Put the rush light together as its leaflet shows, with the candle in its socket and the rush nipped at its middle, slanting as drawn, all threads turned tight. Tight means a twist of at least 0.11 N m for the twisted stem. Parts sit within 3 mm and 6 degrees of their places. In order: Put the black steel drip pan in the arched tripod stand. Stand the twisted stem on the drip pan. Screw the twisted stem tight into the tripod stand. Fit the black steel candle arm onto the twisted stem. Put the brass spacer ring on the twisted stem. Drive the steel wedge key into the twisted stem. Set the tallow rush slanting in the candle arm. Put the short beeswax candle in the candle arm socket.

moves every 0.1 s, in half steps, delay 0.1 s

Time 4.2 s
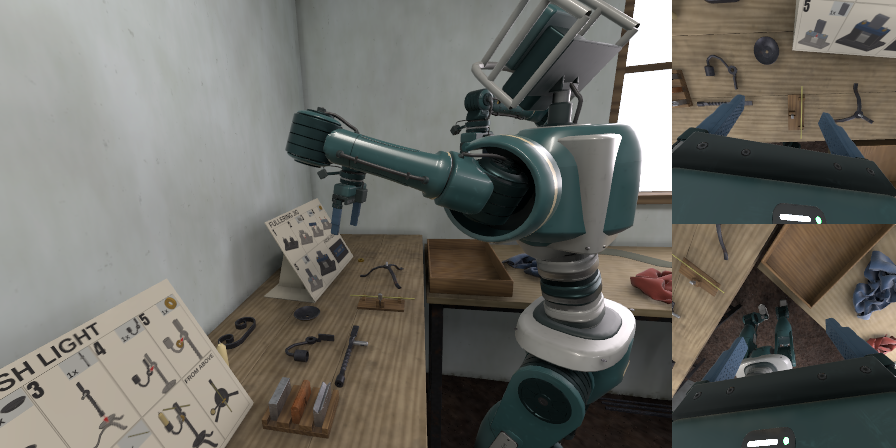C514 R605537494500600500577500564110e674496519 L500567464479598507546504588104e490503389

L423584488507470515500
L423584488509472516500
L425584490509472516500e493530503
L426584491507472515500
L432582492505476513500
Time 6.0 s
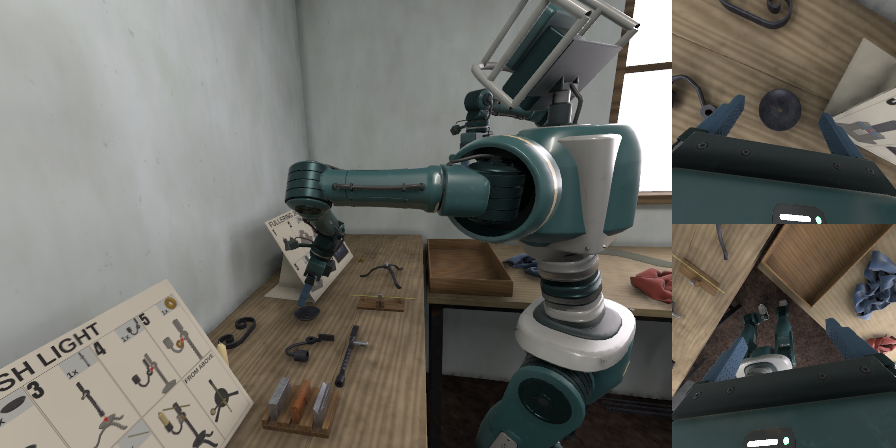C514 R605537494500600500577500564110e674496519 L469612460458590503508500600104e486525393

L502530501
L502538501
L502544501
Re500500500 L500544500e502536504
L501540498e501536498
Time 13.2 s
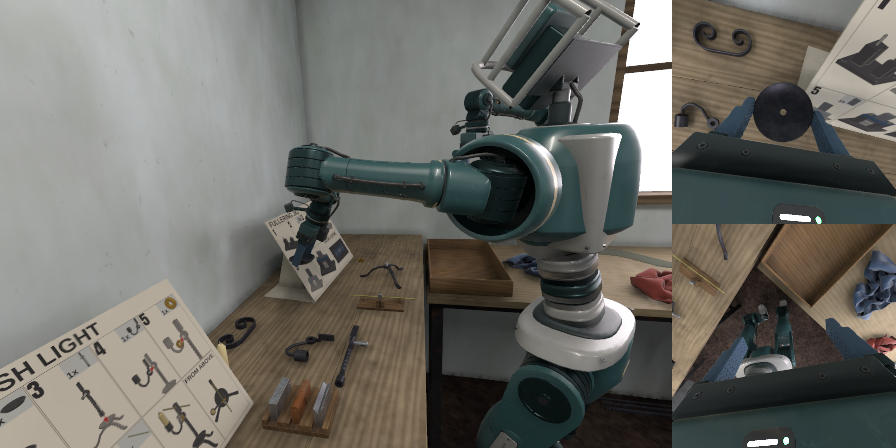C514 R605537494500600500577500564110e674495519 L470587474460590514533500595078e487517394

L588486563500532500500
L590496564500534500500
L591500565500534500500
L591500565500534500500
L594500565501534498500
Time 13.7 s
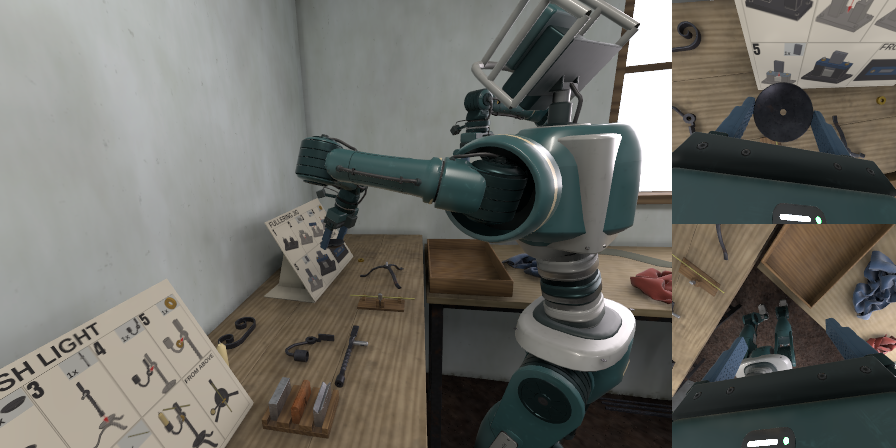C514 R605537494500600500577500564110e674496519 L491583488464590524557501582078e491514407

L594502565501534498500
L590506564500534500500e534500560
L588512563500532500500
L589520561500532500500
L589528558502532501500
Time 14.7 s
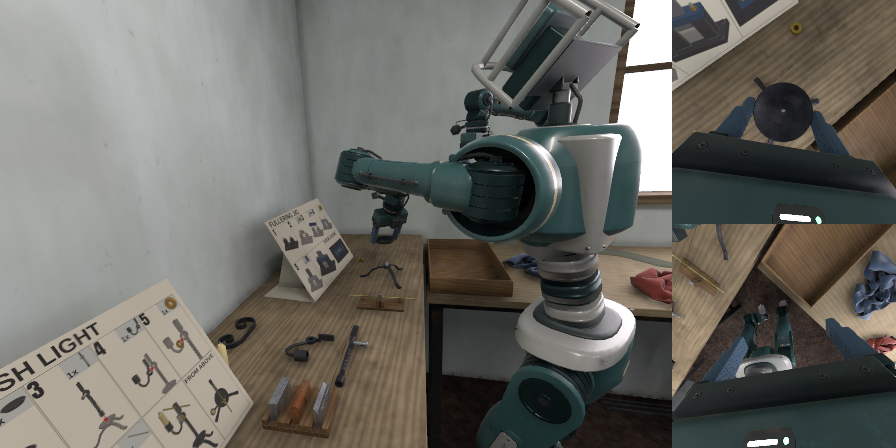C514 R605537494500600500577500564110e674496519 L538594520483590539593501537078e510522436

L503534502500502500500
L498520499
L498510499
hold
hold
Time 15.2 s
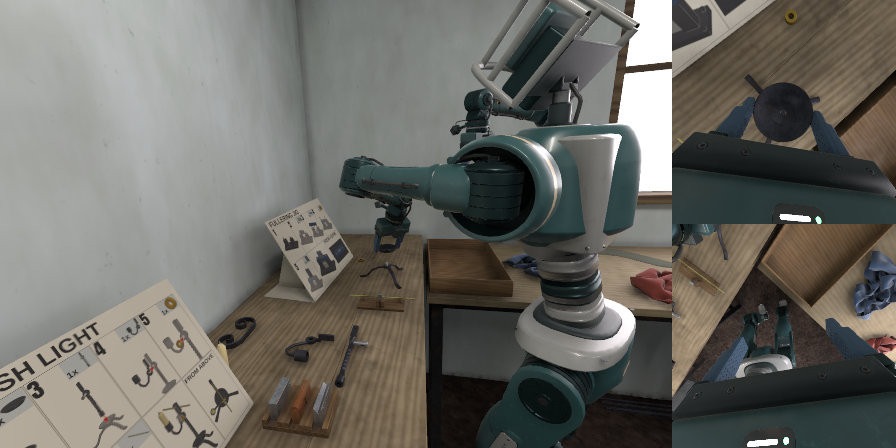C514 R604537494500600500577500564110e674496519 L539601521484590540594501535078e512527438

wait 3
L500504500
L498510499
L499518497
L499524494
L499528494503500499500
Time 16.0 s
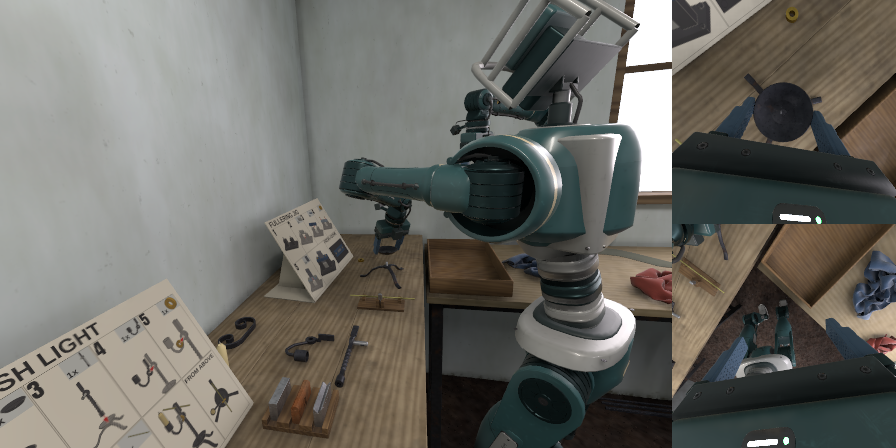C514 R605537494500600500577500564110e674496519 L539604521484590540594501535078e512528438

L498524496
L498516499
L498510499
L501506498
hold
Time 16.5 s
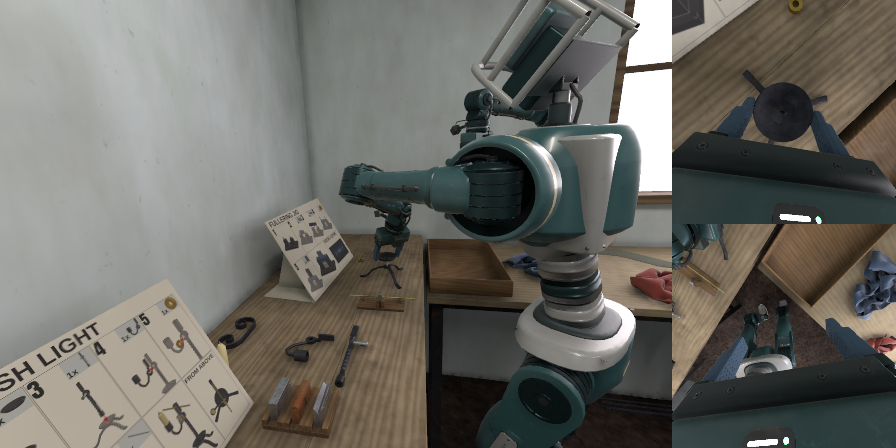C514 R605537494500600500577500564110e674496519 L539609520484590541594500535078e511531438

hold
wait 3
L499502502
L499506502
L500508500
L500510500
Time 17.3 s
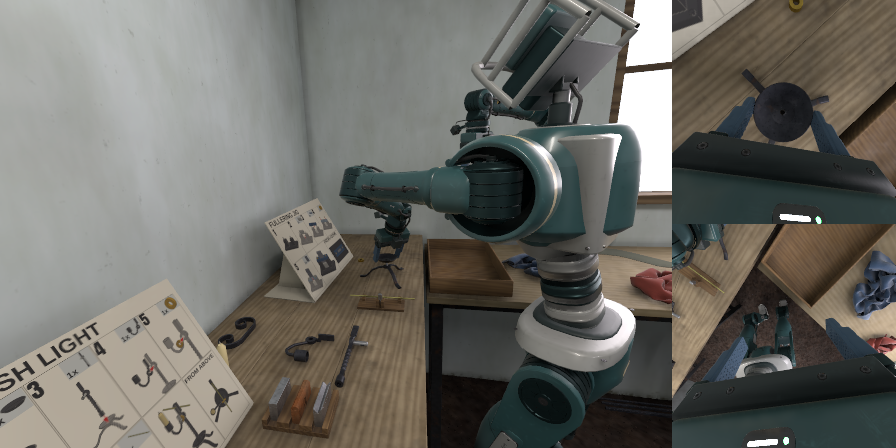C514 R605537494500600500577500564110e674496519 L539610520485590541594500535078e511532438

L500514500
L500518500
L500518500
L500512500
L500506500
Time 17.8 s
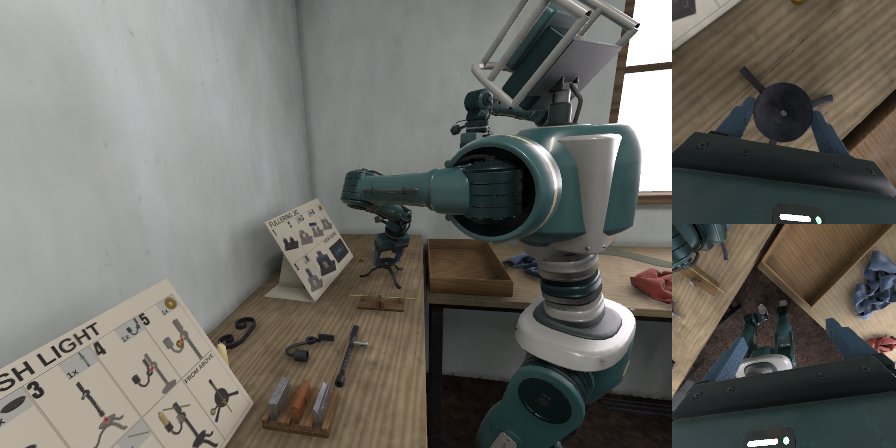C514 R605537494500600500577500564110e674496519 L539614520484590541594500535078e512534438

L500504500
hold
hold
hold
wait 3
L500500500500500500522
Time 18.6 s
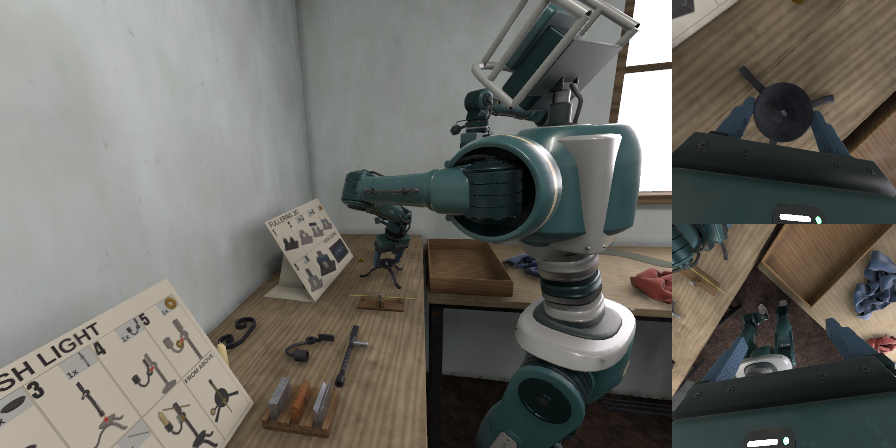C514 R605537494500600500577500564110e674496519 L539615520484590541594500535078e512535438

hold
hold
hold
hold
hold
L502494501
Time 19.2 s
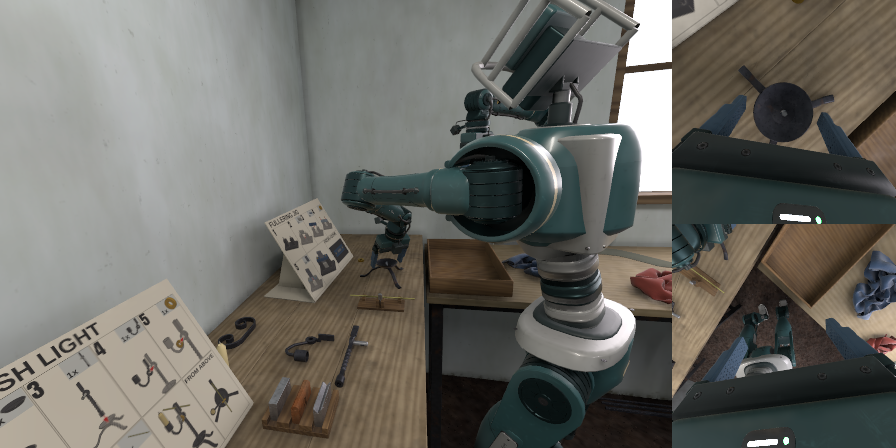C514 R605537494500600500577500564110e674496519 L539615520484590541594500535100e512535438

L502484501
L500468500
L498448499498498499500
L497440491498494499460
L492448480500488500460
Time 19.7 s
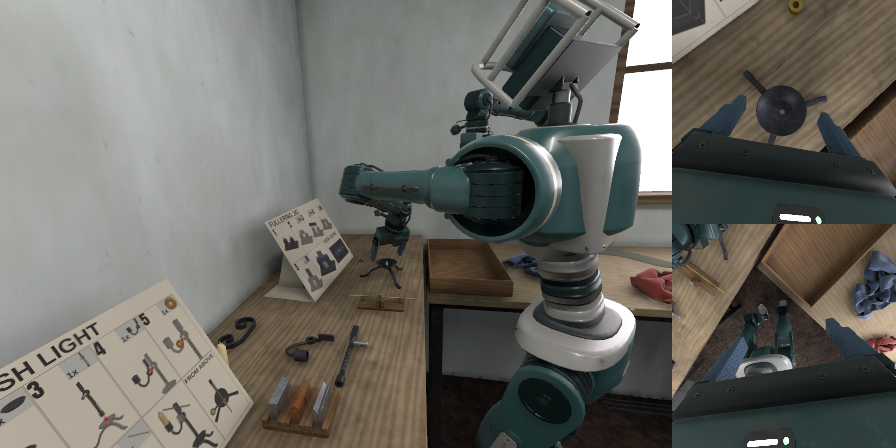C514 R604537494500600500577500564110e674496519 L539606520484590540593500536100e511531438

L485466468501478498460
L480482455501470498460
L477496445499464497460
L476502443498462499468
L475502444500462500500
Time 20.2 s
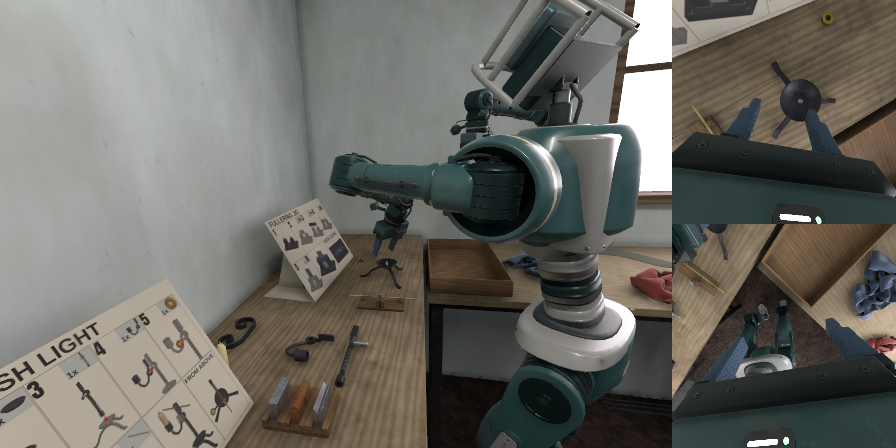C514 R605537494500600500577500564110e674496519 L534600509476590535581498558059e506524433

L476500443501462498500
L476500443499462497500e483492479
L478502441499462497500e486490481
L478502441498462499500e483492476
L478502441498462499500
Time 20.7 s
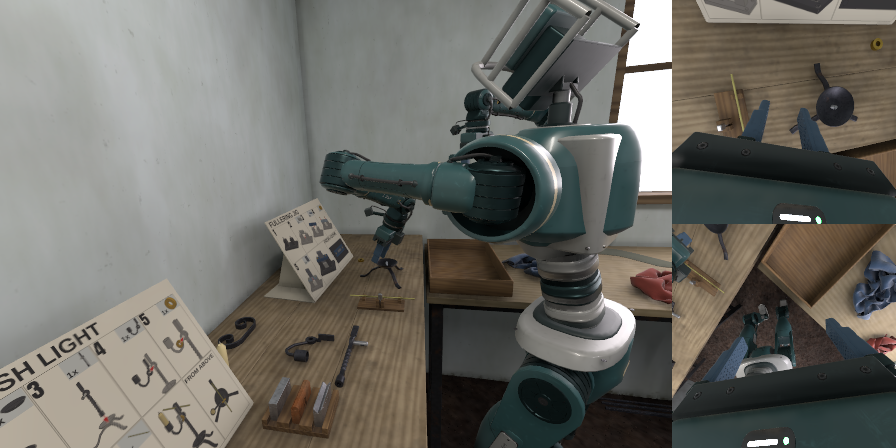C514 R605537494500600500577500564110e674496519 L527601493467591526556497583040e501522426

L479502442499464497500
L478502441499462497500
L478502441498462499500
L479502442500462500500
L479502442501462498500
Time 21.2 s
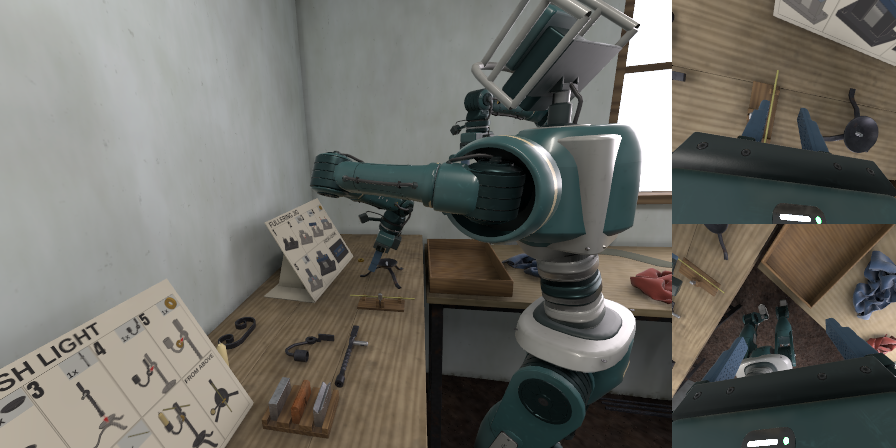C514 R605537494500600500577500564110e674496519 L521601477462592512524497597040e496522419

L478502441499464497500
L479500439499464497500
L480500440498462499500
L480502440498462499500
L482502442499462497500
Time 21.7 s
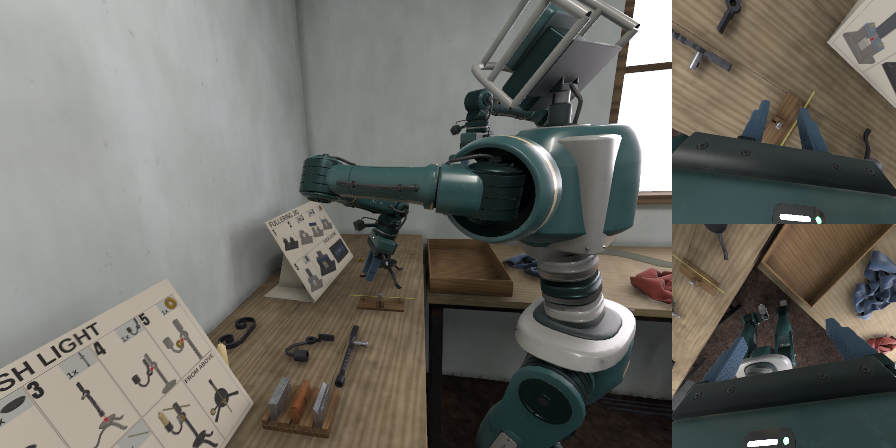C514 R604537494500600500577500564110e674496519 L516601463461592500492496600040e491523410

L480502440501462498500
L479500442500462500500
L480500440498462499500
L482502442499462497500
L482502442499462497500e491498450
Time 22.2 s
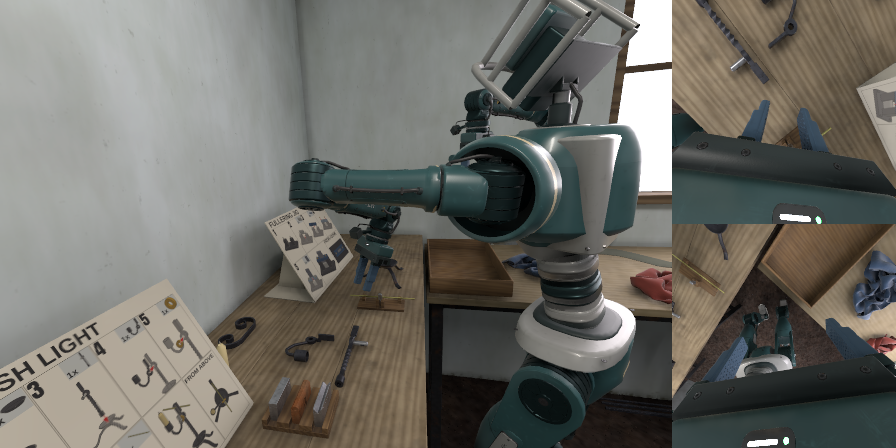C514 R605537494500600500577500564110e674496519 L510601445466593486454497589040e487524397

L482502442498462499500
L482500442498462499500
L482500442499464497500
L482502442501464498500
L484502443501462498500
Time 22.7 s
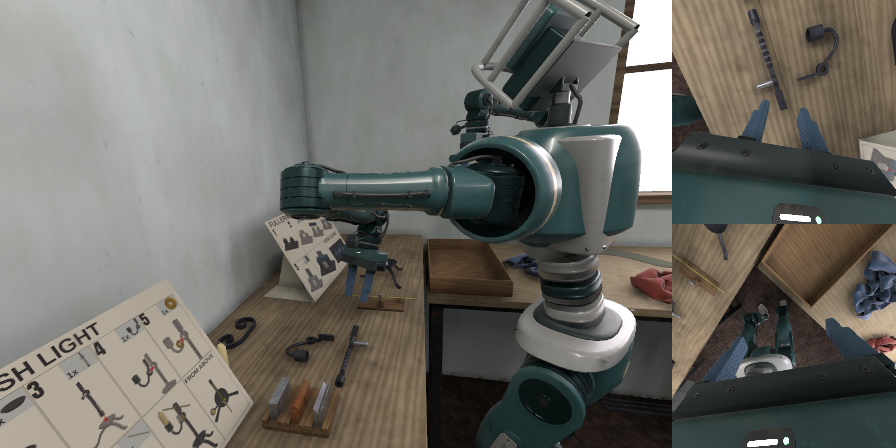C514 R605537494500600500577500564110e674496519 L505602430475594476426498568040e485525382

L484502443499462497500
L482500444498462499500
L482504444498464499500
L484508445498466499500
L487518455498472499500
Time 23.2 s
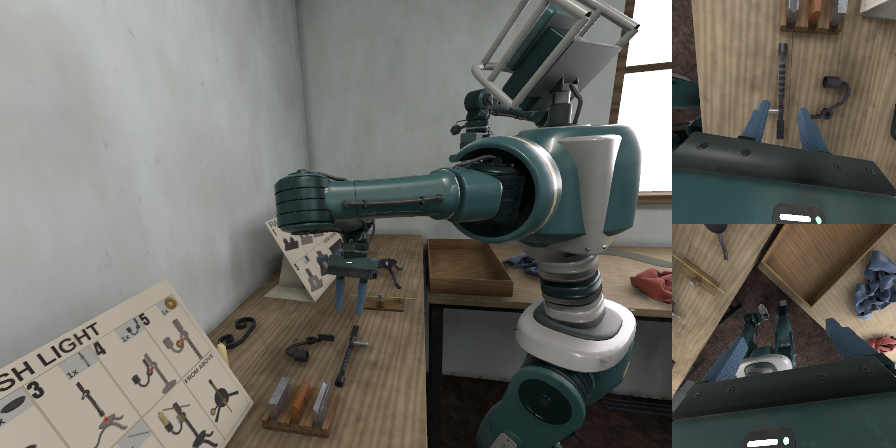C514 R605537494500600500577500564110e674496519 L500602414486594469408499538040e486527365

L492530470500480500500
L494538484500488500500
L497540493e497506508
L498530499
L500518500
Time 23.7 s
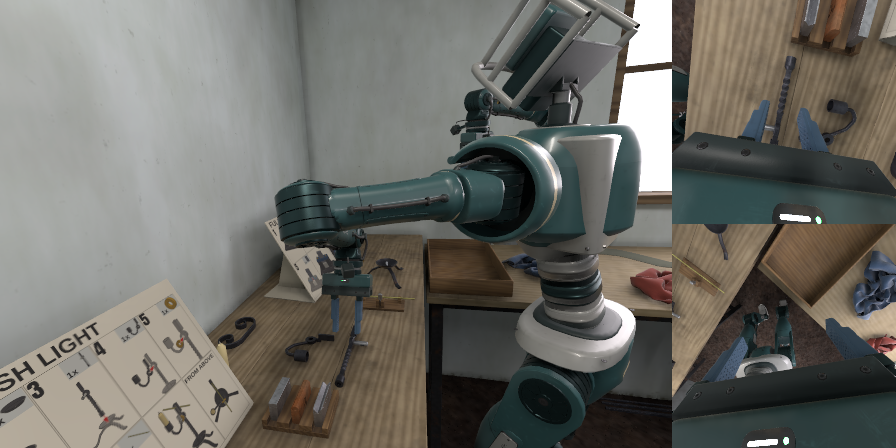C514 R604537494500600500577500564110e674496519 L499611408491594467403500525040e488529359

L500508500
hold
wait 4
L500506500
L499514502
L499528502
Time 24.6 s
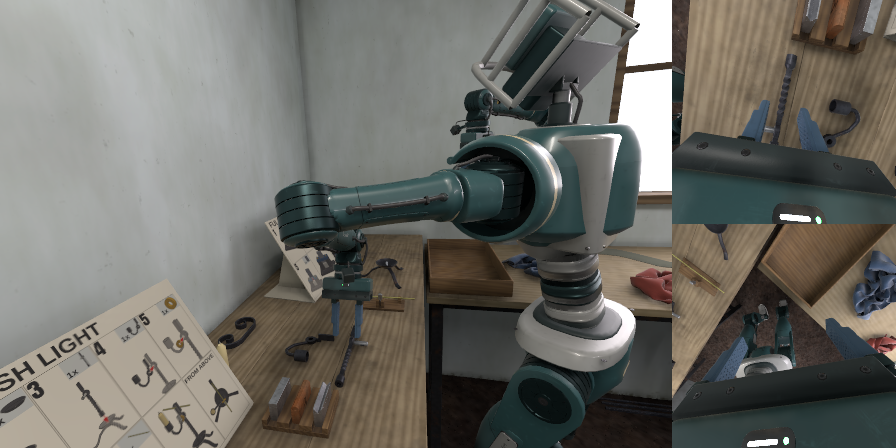C514 R605537494500600500577500564110e674496519 L499613409491594467403500526040e487530360

L500538500
L500542500
L499542502500498500500
L499536502
L500528500
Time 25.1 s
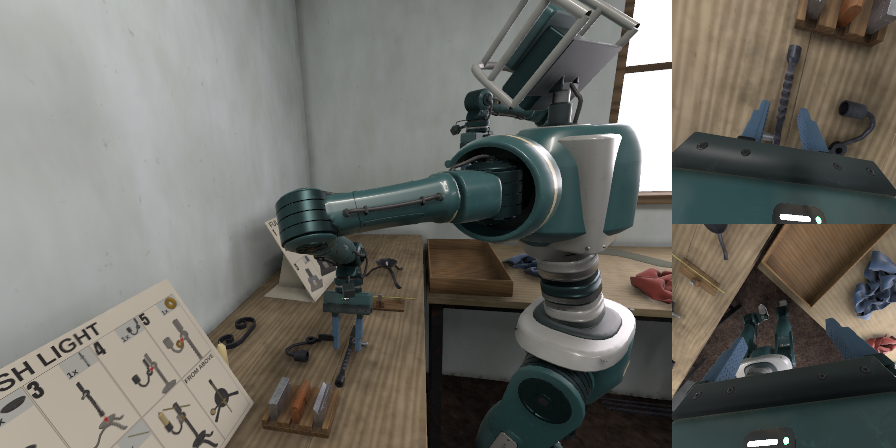C514 R605537494500600500577500564110e674496519 L498623409492594466403500525040e487533364

L501518498
L500510500
hold
hold
hold
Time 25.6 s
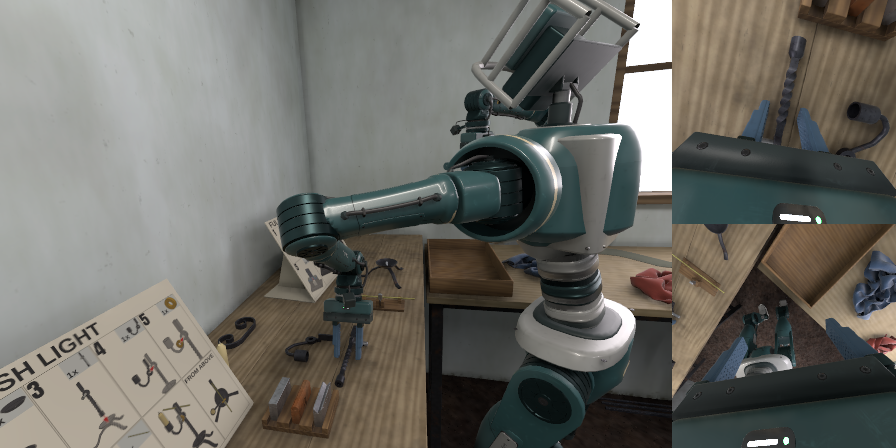C514 R605537494500600500577500564110e674496519 L498627409492594466403500525040e486535366

hold
hold
hold
hold
L501500498500500500460
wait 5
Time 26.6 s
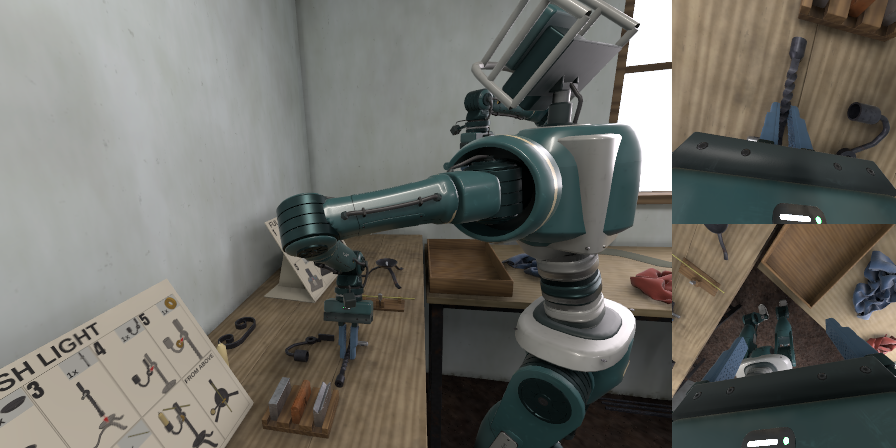C514 R605537494500600500577500564110e674496519 L498627409492594467403500525012e486535366

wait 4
L500494500
L500484500
L499464502
L501444503
L503426507503500499500e503468475
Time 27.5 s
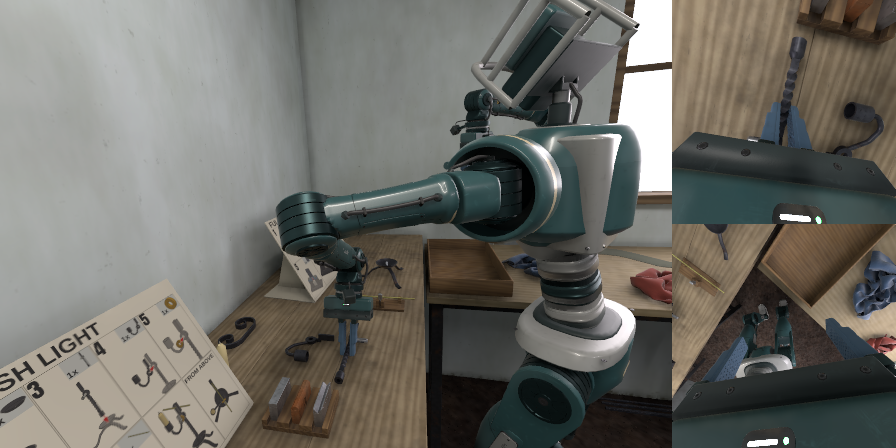C514 R604537494500600500577500564110e674496519 L498624409492594467403500525012e487534364

R499500502500500500460 L504420515506500499500
R491500503500504500460 L512430535512502496500
R477498509500512500460 L520446555520502492500
R459498518500522500460 L527462577527502489500
R440498524500530500460 L531472592532504488500
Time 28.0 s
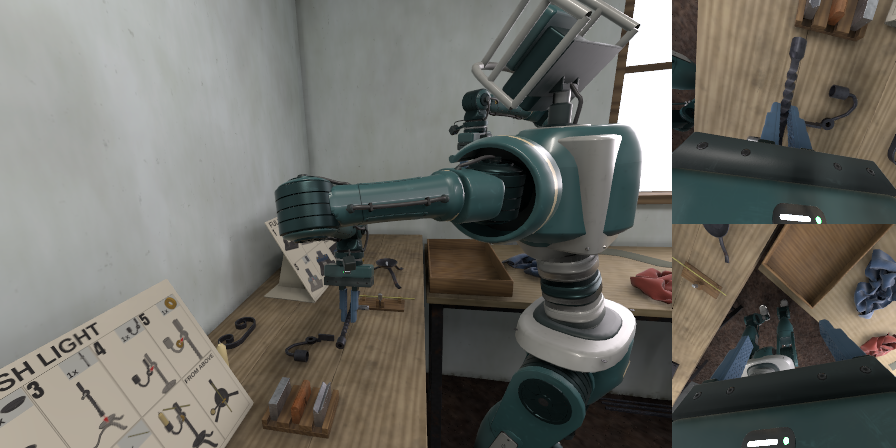C514 R602537495500600500579500561090e672495519 L501605416494597476403501526012e487528360

R429498529500534500461e438474501 L533478598535504488500
R422496532500538500500e435472496 L534480599536502486500
R421494531502540501500 L534478599538502487500
R421496531502540501500 L534478599537504489500
R420496532502540501500 L536476600537504489500e495502533
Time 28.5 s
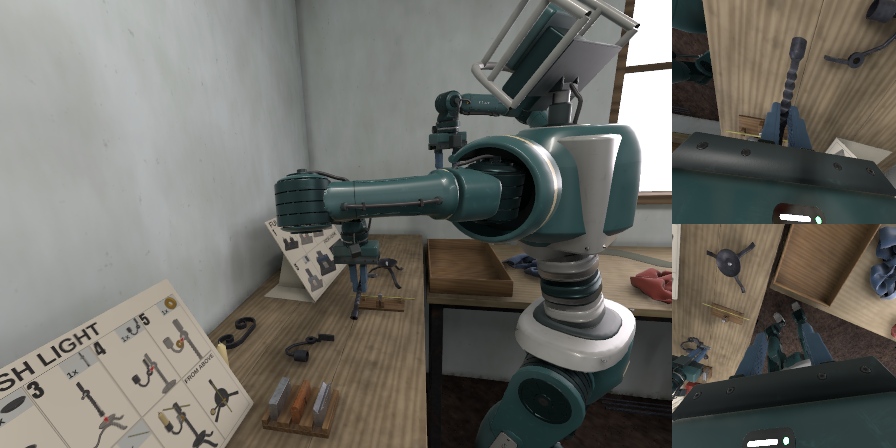C514 R583536503500600500595500533045e656489519 L510599441505600507404503529012e486527367

R421494533502540501500 L534476599536502486500e497500532
R421494531502538501500 L534476599536502486500e496504531
R421496531500538500500 L535476597537504489500e498510538
R420494532502540501500 L534472599537504489500
R421496533502540501500 L534474596538504487500
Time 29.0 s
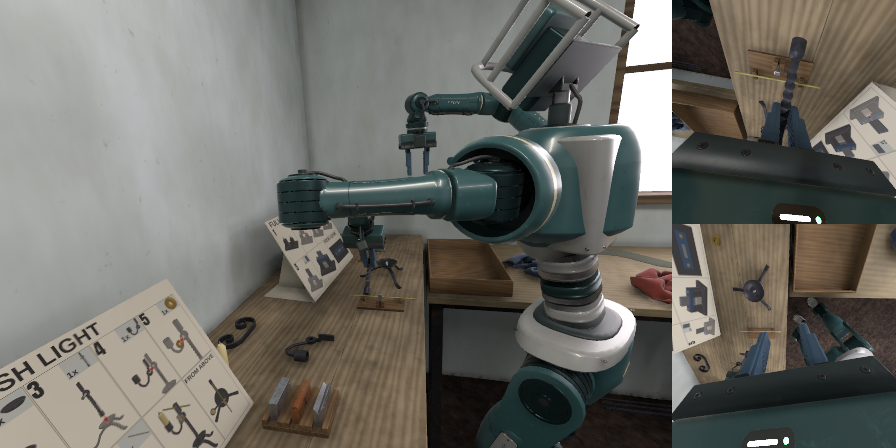C514 R562534511501600500600499496042e636486516 L520592467517591538406504534012e485528377

R422496532502538501500 L534472596538502487500
R426500530502536501500 L534472596538502487500
R441512522502528501500e441510476 L534472596537504489500
R457524517501520503500 L534470596537504489500
R477532509501512503500 L535470597538502487500
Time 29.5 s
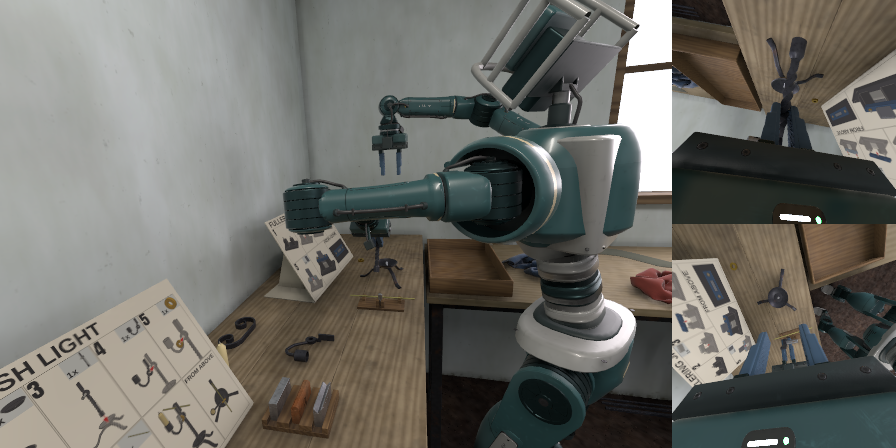C514 R542535519501600500593499464042e616489510 L529585493528571564407503538012e485533388

R492534504 L534470596538502487500e515532556
R499524502 L532472588535504488500e515526552
R500512500500500500500 L527474577531502490500
R500504500 L519482554522500493500
L511488534515500496500
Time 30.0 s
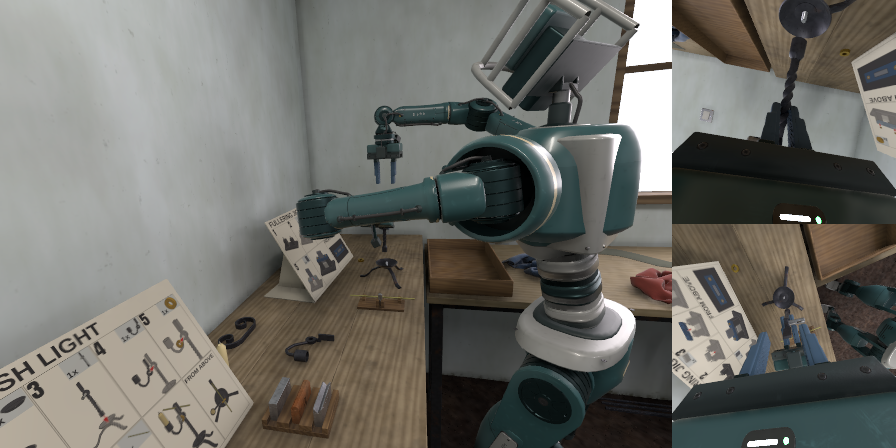C514 R539542520500600500591500459042e613492510 L538578516537545582409501541012e489541403

L506494516
hold
hold
hold
R501504498
R498510499
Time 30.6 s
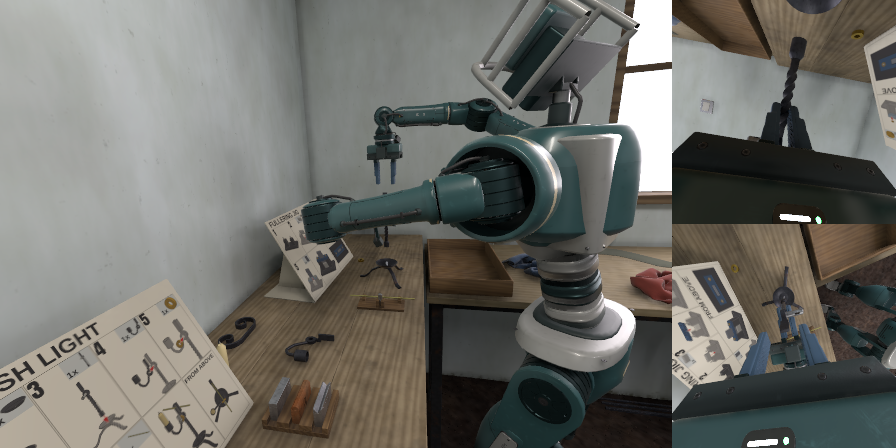C514 R539542520500600500591500459042e613492510 L540576521538538584409500541012e491544405

R497520498499498502500
R495528497
R497532498499498502500
R497534498
R498530499
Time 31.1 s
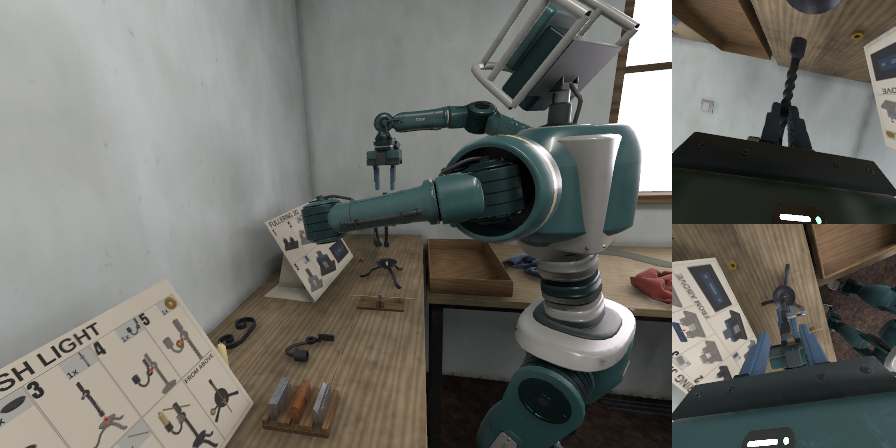C514 R538547519499600499591500460042e613494512 L540576521538538584409500541012e491544405

R500524500
R500516500
L500498500
R501502498
R501500498498500499460
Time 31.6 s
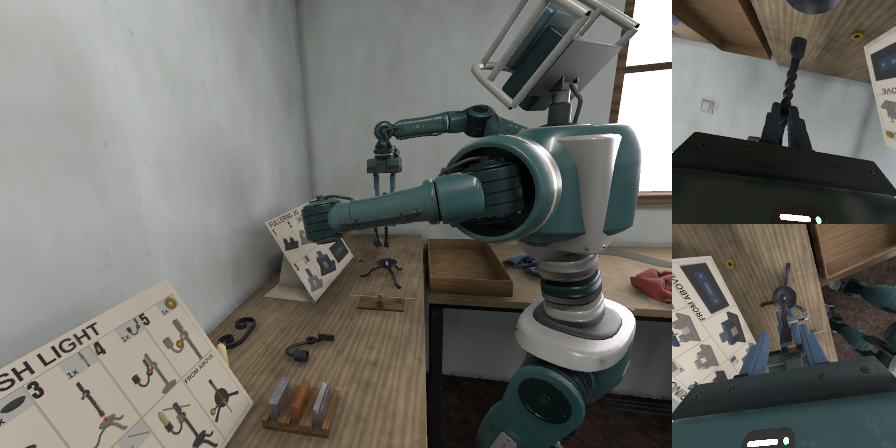C514 R538553519499600499592501460042e613497513 L540576521538539584409500541012e491544405

R500500500500500500460
R498500499500500500462
hold
hold
hold
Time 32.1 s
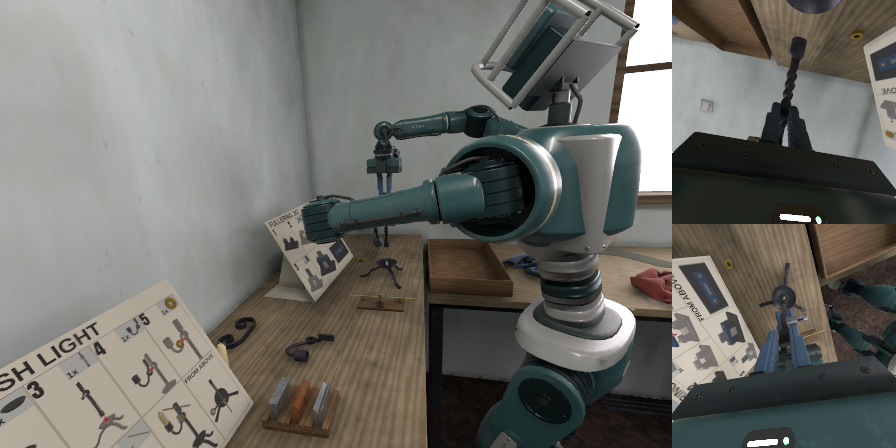C514 R538553519499600499592500460016e613497513 L540576521538538584409500541012e491544405

hold
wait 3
L500500500500502500528
hold
hold
hold
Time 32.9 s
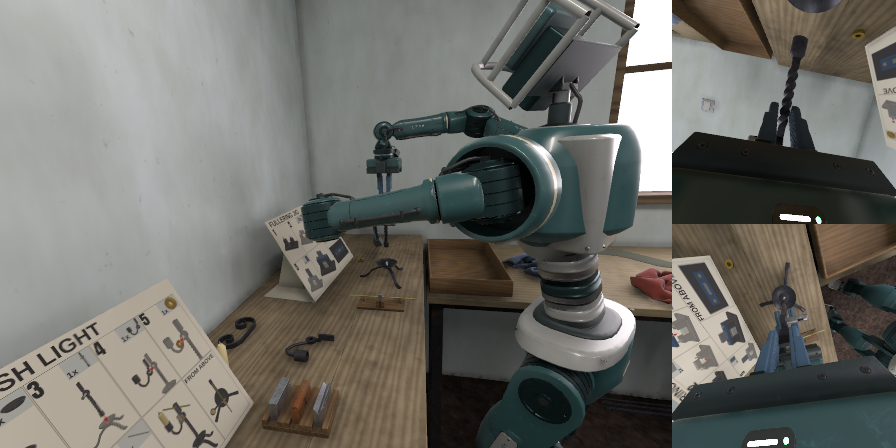C514 R538553519499600499592500460016e613497513 L540576521538538584409500542021e491543406

hold
hold
L498498496
L495494487
L488488472
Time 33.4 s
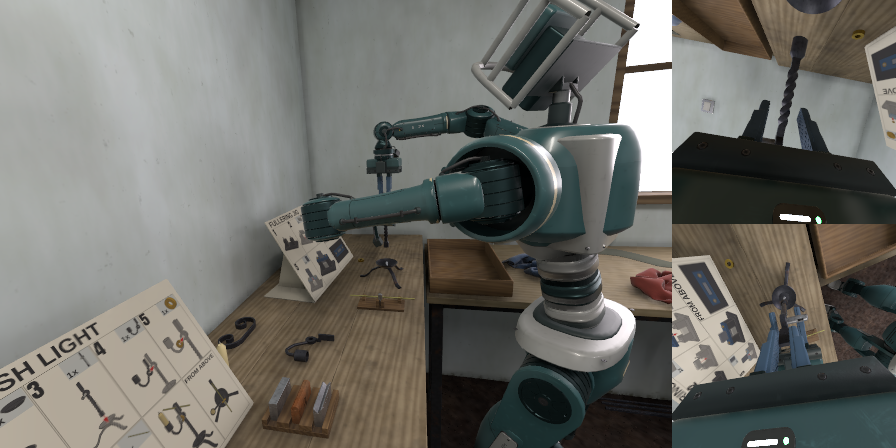C514 R538553519499600499592500460016e613497513 L540576521538538584409500542040e491542405

L480480455
R500500500500498500500 L471476439493500503500
R500502500500494500500 L468474427487500505500
R502508501500488500500 L463476419480498508500
R503516499500480500500 L462480413473498511500e488448429
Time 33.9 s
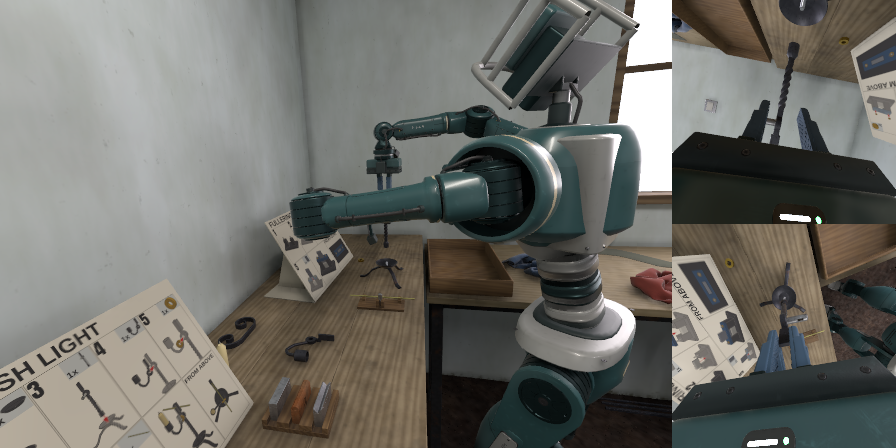C514 R538554519499600499592500462016e613497513 L533571508537543582409500541040e486537392

R503522499501474498500 L461480412468500512500
R502526501501468498500 L459480411465500512500
R502526501500466500500 L457480410465498512500
R503526499500468500500 L457480410467498513500
R504524501501470498500 L459480408465500515500
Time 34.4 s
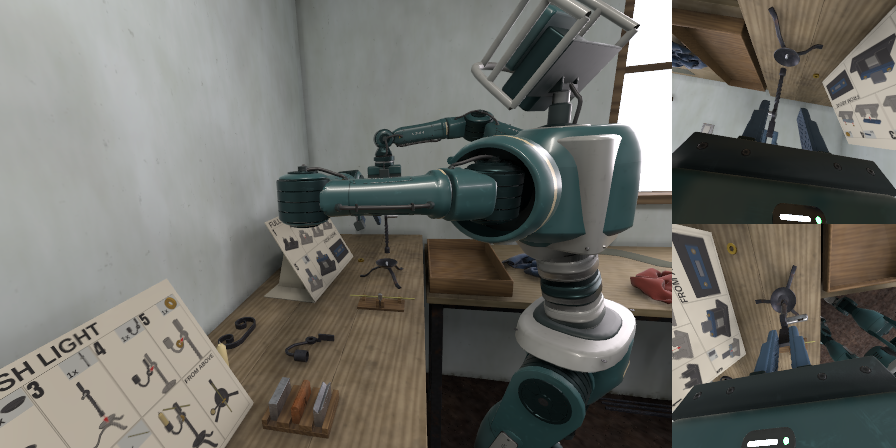C514 R538560519500600499599500486016e613501515 L522565484529568567408501539040e485526374

R502520501501474498500e497504501 L457480407464500514500
R502516501500480500500 L457480407464498514500
R500510500500488500500 L457478407464498514500
R502504501500494500500 L457478407464498514500
L457478407465498512500
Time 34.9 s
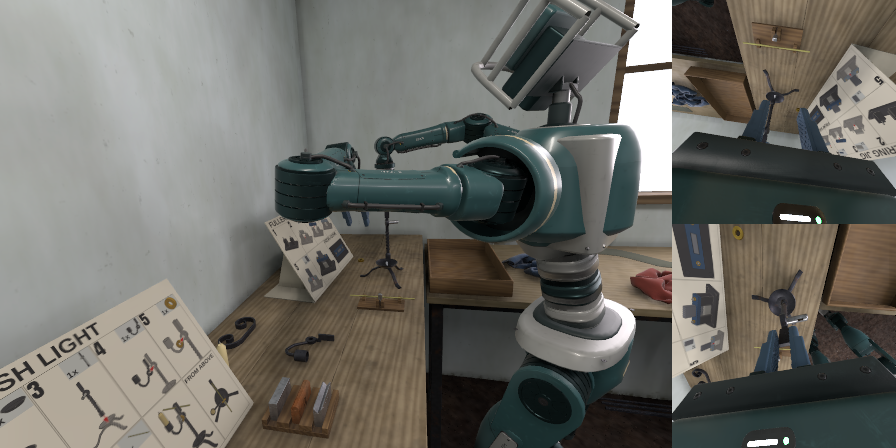C514 R539565520500600500600500507016e613503516 L511560460518588543407501537040e487520362

L455476406464498514500e510484468
L455474406464498514500e510484475
L457476410467500513500e509492477
L462478418468500512500e506496480
L469482432473498511500e505496489
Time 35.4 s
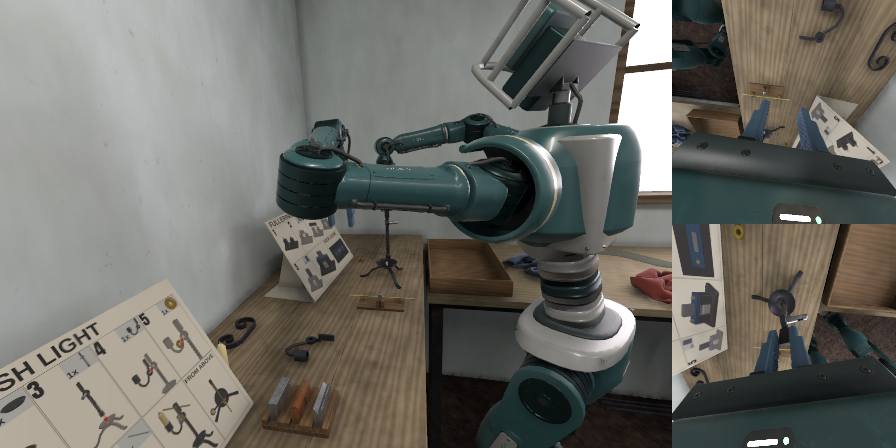C514 R539565520500600500600500508016e613503516 L499554435506599514407500536040e490517354

L478488454481498506500e504496491
L488494475489500505500
L494496491
hold
hold
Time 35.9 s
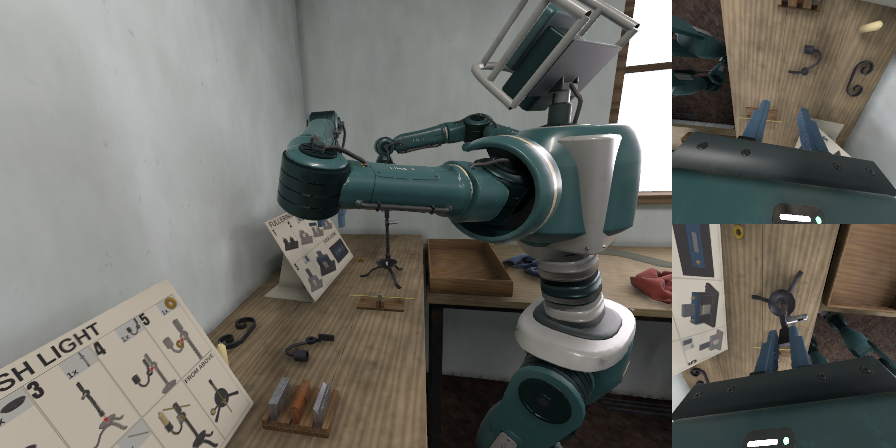C514 R539565520500600500600500508016e613503516 L494551424500600500406500535040e491517352

L500500500
hold
hold
R499498497
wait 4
R497498498
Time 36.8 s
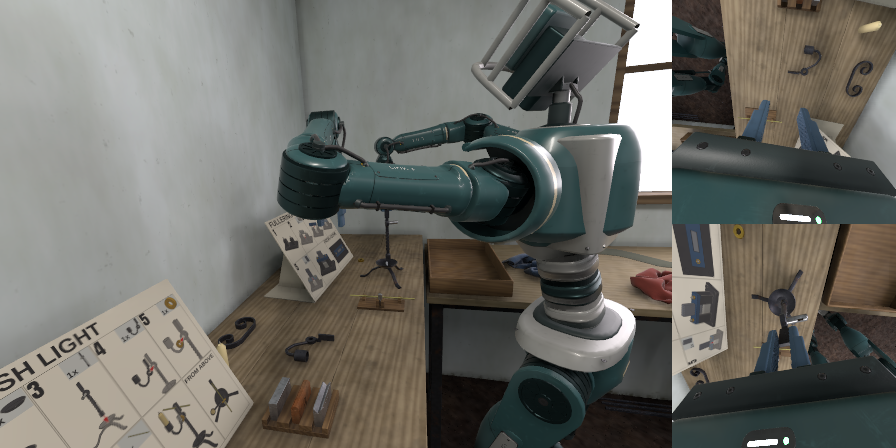C514 R539565519500600500600500508016e613503516 L494551424500600500406500535040e491517352

R495500497
R495500497
R494500498
hold
hold
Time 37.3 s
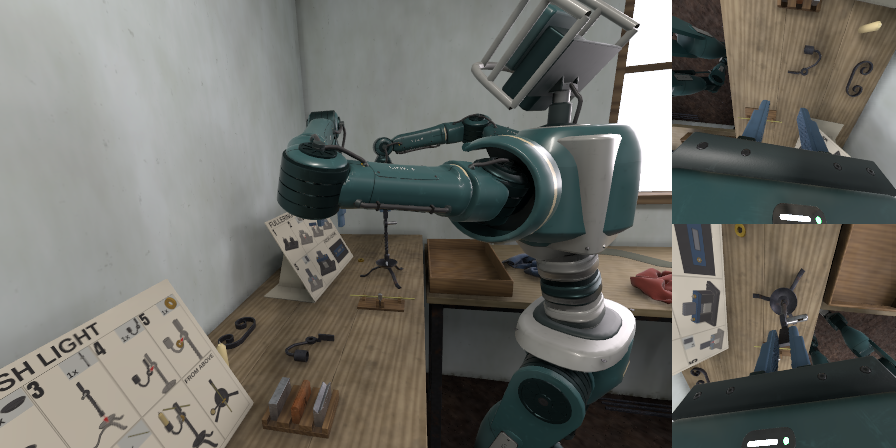C514 R537566519500600500600500508016e612503515 L494551424500600500406500535040e491517352

R498498499
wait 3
R501500498
R501502498
R502504501
R502508501
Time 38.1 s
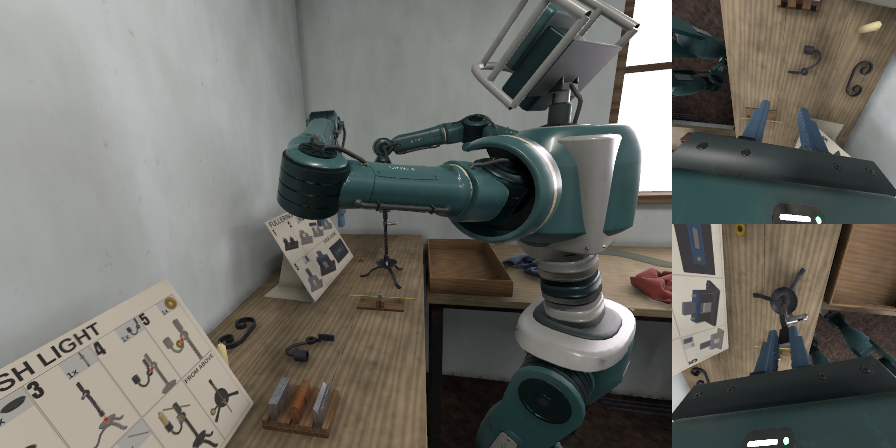C514 R537566519500600500600500508016e612503515 L494551424500600500406500535040e491517352

R500508500
R501508498
R501506498
R500504500
R500500500500498500500
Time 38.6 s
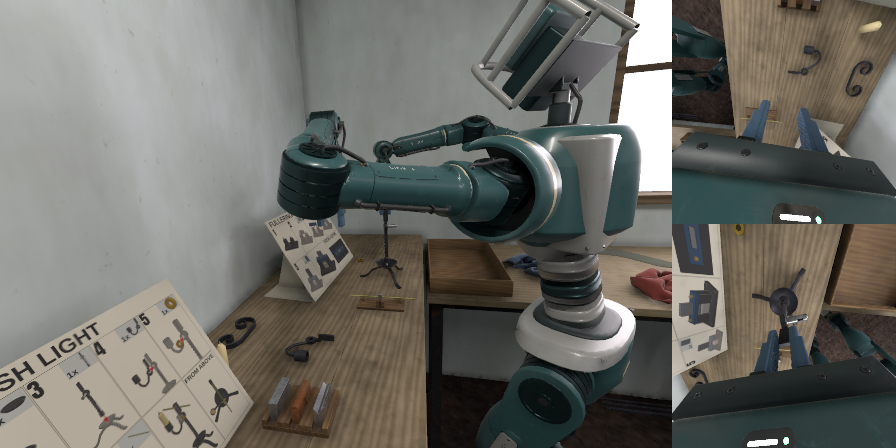C514 R537568519500600500600500508016e612504516 L494551424500600500406500535040e491517352

hold
hold
R500502500
R500506500
R500508500
R500506500500504500500
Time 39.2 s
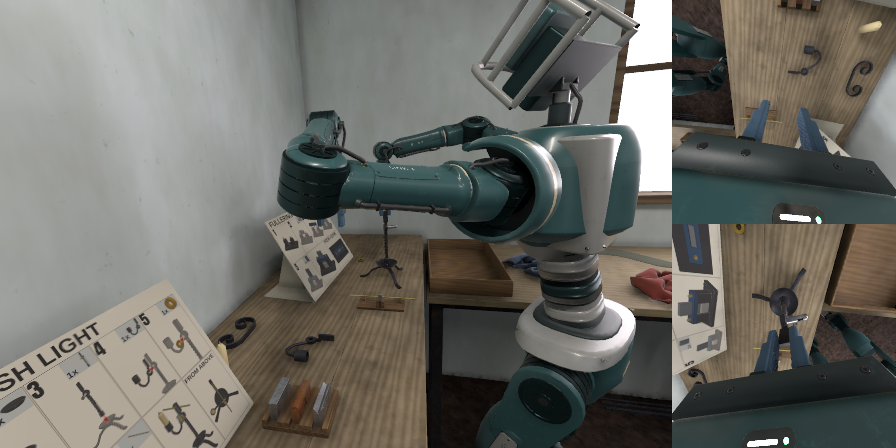C514 R537569519500600500600500509016e612505516 L494551424500600500406500535040e491517352

R500502500500526500500
R502502501500552500500
R500502500500576500500
R502502501500594500500e496484492
R503502499500602500500
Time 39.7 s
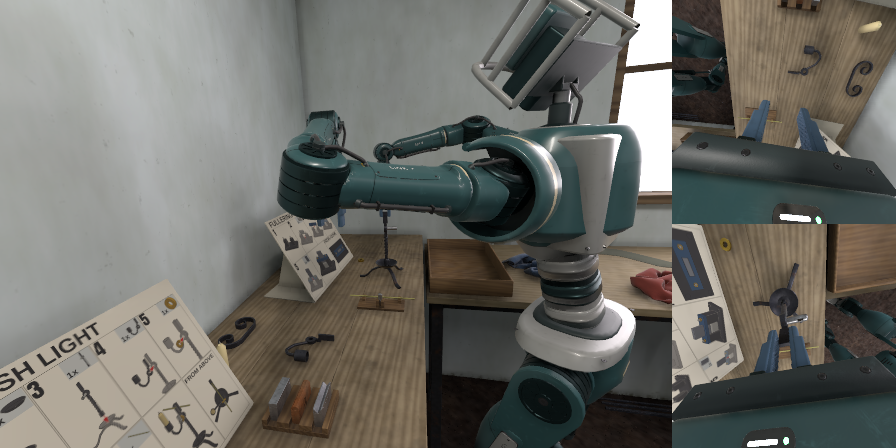C514 R537570519500600500597500474016e612504516 L494551424500600500406500535040e491517352

R503500499500604500500
R503500499500602500500
R503500499500602500500e494482488
R501500498501604498500
R501500498501604498500
